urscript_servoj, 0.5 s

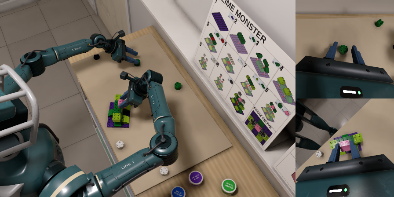R joints 91 23 -98 74 -49 75 -82, 473 -9 124, -35 51 -78, 82 57 0, 30. L joints 74 25 -79 45 -71 40 -43, 726 151 58, 54 -55 -64, -71 -71 1, 44. Torso joints 391. Base. Camera 2 -597 1242, 41 38 -83, 65 -76 -4
servoj([1.5942, 0.4063, -1.7048, 1.2979, -0.8511, 1.3091, -1.4248]) # right
rq_move(185) # right
servoj([1.2836, 0.4402, -1.3814, 0.7827, -1.2344, 0.6933, -0.7498]) # left
rq_move(152) # left
set_torso([0.391])
set_base([0.000, 0.000, 0.0000])

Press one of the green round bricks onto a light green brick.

servoj([1.5858, 0.3758, -1.7018, 1.2770, -0.8535, 1.3306, -1.4557]) # right
rq_move(212) # right
servoj([1.2846, 0.4402, -1.3815, 0.7836, -1.2361, 0.6942, -0.7495]) # left
rq_move(151) # left
set_base([0.000, 0.000, 0.0001])
